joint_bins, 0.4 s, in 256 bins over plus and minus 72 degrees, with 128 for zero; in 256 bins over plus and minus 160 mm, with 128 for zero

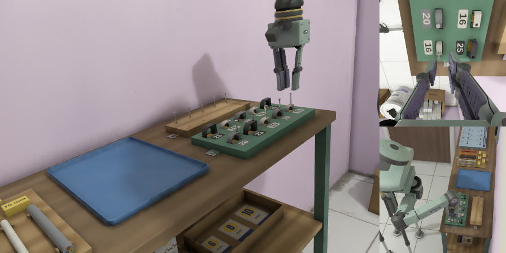R joints 94 108 -65 122 -61 100 -56, 540 -166 85, 0 0 -100, 100 1 0, 20. Torso joints 557. Base. Camera 150 525 268, 71 -62 -33, -68 -72 -13

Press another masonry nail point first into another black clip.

102 132 114 102 121 126 126 41 128 128 128 128
